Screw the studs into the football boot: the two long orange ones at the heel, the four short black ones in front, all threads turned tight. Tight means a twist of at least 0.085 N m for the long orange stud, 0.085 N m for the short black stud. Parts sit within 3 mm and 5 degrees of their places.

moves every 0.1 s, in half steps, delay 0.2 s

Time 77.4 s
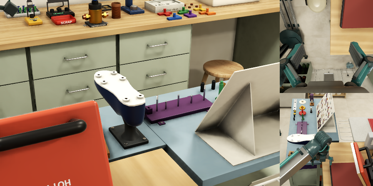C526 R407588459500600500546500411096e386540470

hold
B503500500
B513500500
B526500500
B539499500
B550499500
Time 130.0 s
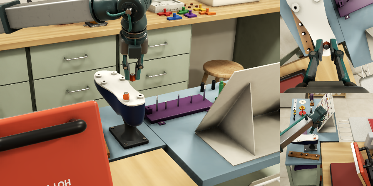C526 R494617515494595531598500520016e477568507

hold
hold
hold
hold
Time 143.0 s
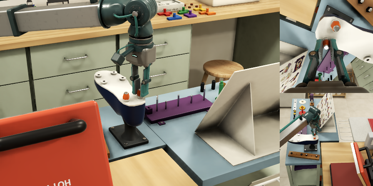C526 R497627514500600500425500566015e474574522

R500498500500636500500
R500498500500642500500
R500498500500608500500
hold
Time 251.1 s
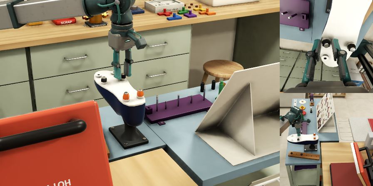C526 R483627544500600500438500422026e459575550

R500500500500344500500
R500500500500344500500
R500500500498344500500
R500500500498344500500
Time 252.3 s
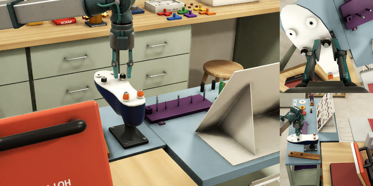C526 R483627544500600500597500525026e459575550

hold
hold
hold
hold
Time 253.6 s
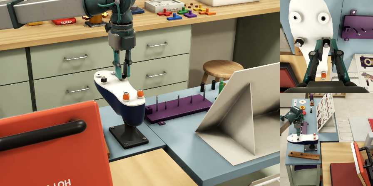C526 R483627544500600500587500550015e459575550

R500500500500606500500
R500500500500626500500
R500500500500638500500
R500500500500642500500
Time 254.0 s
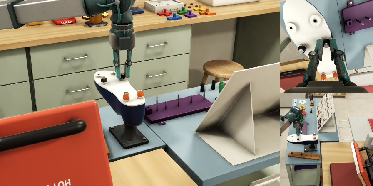C526 R483627544500600500600500505015e459575550

R500500500500644500500
R500500500500644500500
R500500500500644500500
R500500500500644500500
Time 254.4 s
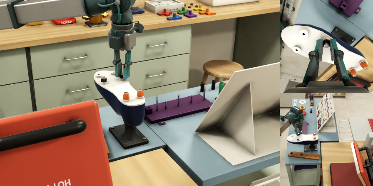C526 R483627544500600500576500435015e460575550

R500500500500646500500
R500500500500646500500
R500500500500646500500
R500500500500644500500
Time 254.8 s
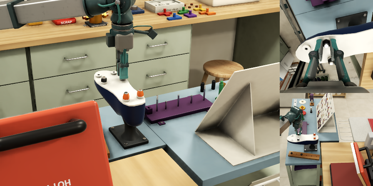C526 R483627544500600500508500400015e460575550

R500500500500644500500
R500500500500644500500
R500500500500644500500
R500500500500638500500
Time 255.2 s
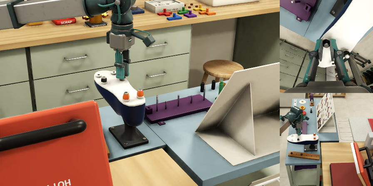C526 R483627544500600500437500423015e460575550

R500500500500624500500
R500500500500604500500
R500500500500582500500
R500500500500562500500
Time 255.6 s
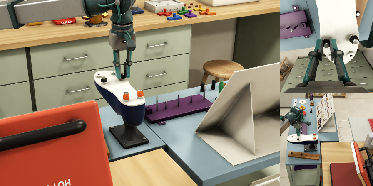C526 R483627544500600500402500481015e460575550

R500500500500544500500
R500500500500528500500
hold
hold
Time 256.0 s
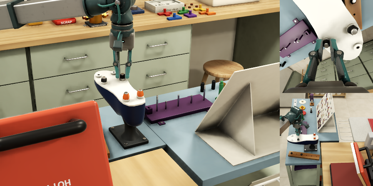C526 R483627544500600500400500509015e459575550

hold
R500500500500502500500
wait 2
R500500500500502500510
hold
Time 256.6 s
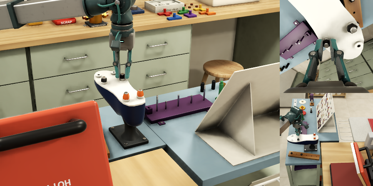C526 R483627544500600500401500511015e459575550

hold
hold
R500496500498492500500
R500486500498478500500
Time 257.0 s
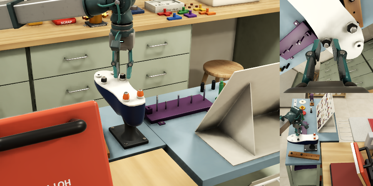C526 R483627544500600500401500512026e459575550

R498466500494452500500
R496444498490422500500
R480434487486396498500
R457438471486378496500
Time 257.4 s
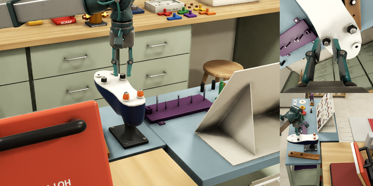C526 R483623544501600498400500492026e459572551

R430458450486370494500
R406478431486368490500
R400504425488366488500
R408530431490366486500
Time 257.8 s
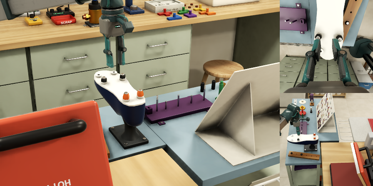C526 R475615538507599493426500433026e447565549

R428558444493368484500
R449590460495372484500
R469616475498390486500
R484636487498416490500
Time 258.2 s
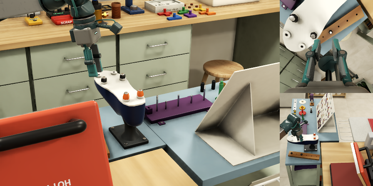C526 R462622529519598498488501401026e428572538

R492638494500446494500
R498628498
R498604500
R498576500
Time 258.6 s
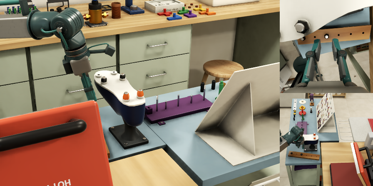C526 R460643527523597506525500403026e424591533

R498548500
R500526500
hold
hold
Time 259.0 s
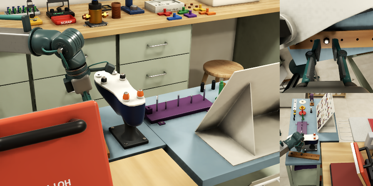C526 R460653527523597507527500404026e424600533

R500500500
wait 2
R500506500
R500514500
R500526500
R500536500
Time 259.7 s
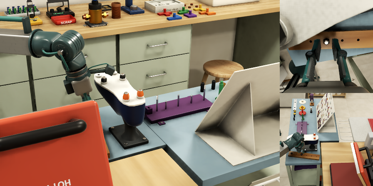C526 R460654527523597507527500404026e424601533

R500536500
R500530500
R500518500
hold
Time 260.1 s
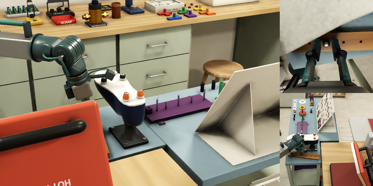C526 R460659527523597507527500404026e424605533

hold
hold
hold
R500500500500500500474
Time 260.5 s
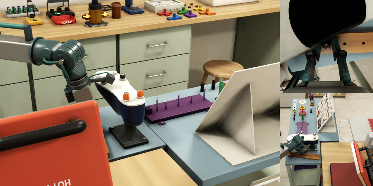C526 R460660527523597507527500404026e424606533

hold
hold
hold
hold
hold
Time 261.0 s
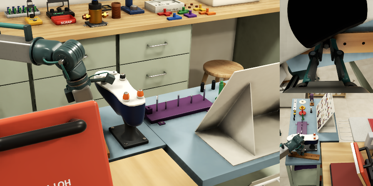C526 R460660527523597507527500404016e424606533

R500494500
R500484500
R500464500
R500440500
R500408500500494500500
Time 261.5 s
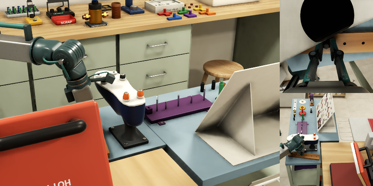C526 R460659527523597507527500404015e424604533

R500378500500482500500
R500354500500456500500
R500344500500422500500
R502350508500392500500
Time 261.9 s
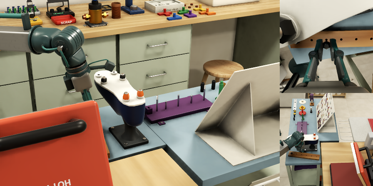C526 R460645527523597507531500405015e424590532

R505366524500372500500
R510396552500362500500
R515428583500358500500
R519464603500358500500
